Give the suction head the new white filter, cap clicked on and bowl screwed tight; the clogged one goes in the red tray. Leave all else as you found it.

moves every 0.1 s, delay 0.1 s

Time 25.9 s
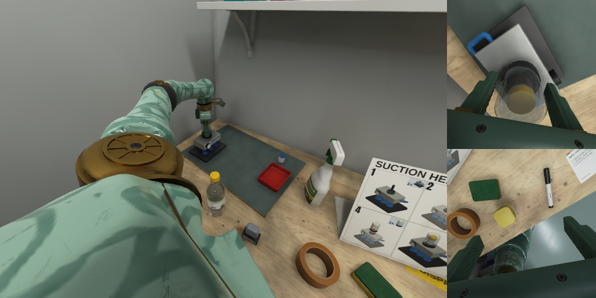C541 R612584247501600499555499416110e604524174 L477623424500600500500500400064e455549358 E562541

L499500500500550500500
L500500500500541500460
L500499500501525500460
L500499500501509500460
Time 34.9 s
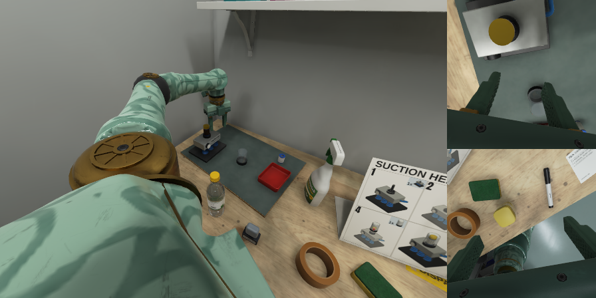C541 R612584247501600499555499416110e604524174 L490611418500600500590500545057e452544358 E562541

L467493518500514500500
L479496511500510500500
L490498505
L497499501501501501500
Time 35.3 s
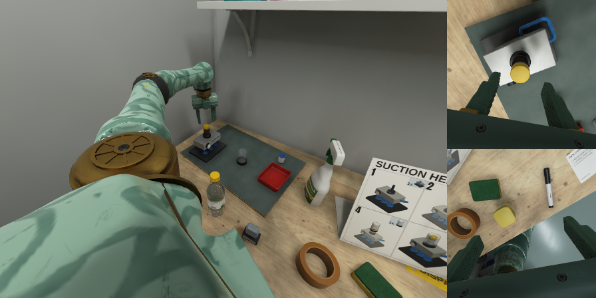C541 R612584247501600499555499416110e604524174 L477608424501600499596499527057e451544358 E562541

hold
hold
L500504500500500500494
L499509500500500500493
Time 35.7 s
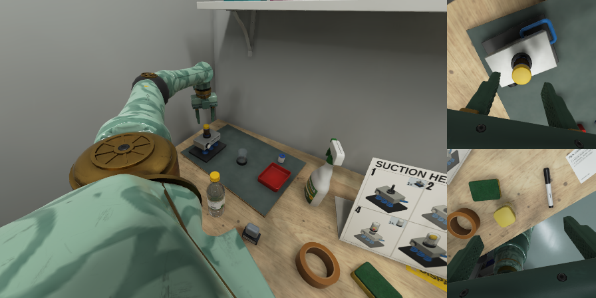C541 R612584247501600499555499416110e604524174 L477608424500600500596500527057e451544358 E562541

L500513500
L500515500
L500514500
L499510500
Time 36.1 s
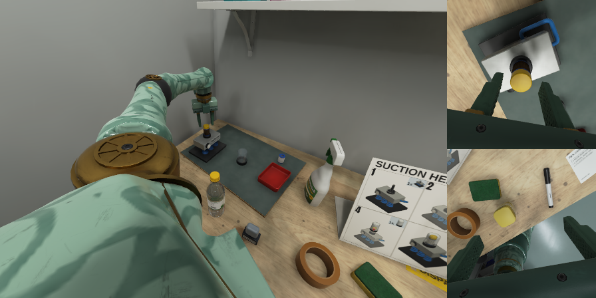C541 R612584247501600499555499416110e604524174 L477614425500600500596500527050e452545358 E562541

L499505499
hold
L500500500
hold
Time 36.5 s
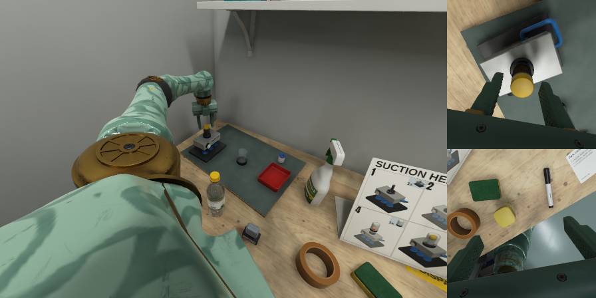C541 R612584247501600499555499416110e604524174 L477616424500600500596500527050e453546358 E562541

L500499500500500500460
L500499499500500500460
L500499499500500500464
hold
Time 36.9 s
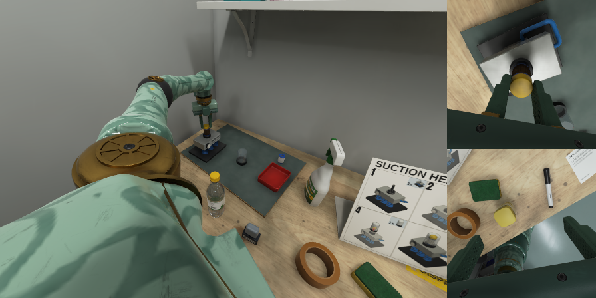C541 R612584247501600499555499416110e604524174 L477616425500600500596500527029e453546358 E562541

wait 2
L500493499
L501486498
L504481490
L508483480
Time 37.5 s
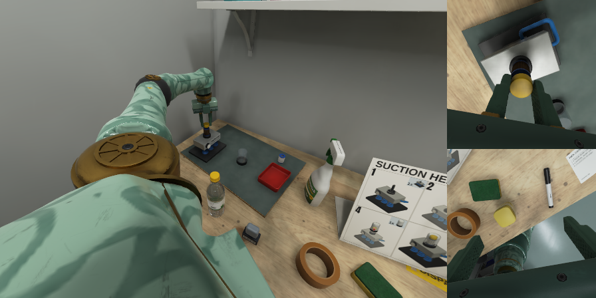C541 R612584247501600499555499416110e604524174 L477612424500600500596500527029e452545358 E562541

L514495469
L519510462
L520523460
L519530461
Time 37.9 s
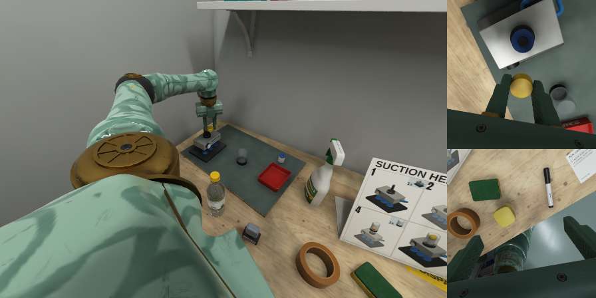C541 R612584247501600499555499416110e604524174 L485614409500600501596500527029e441543354 E562541

L518533463
L518534464
L517535466
L515537469
